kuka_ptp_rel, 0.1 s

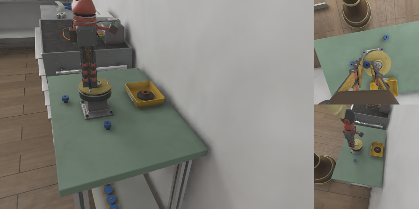R joints -19 29 27 85 1 39 -166, 616 201 151, 0 0 -100, -8 100 0, 22. Torso joints 407. Camera 662 -508 507, 22 81 -54, 97 -21 9

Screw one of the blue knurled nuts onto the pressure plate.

PTP_REL {A1 0.02, A2 0.09, A3 0.12, A4 0.03, A5 0.01, A6 -0.25, A7 -0.03}
GRIP(0.2)
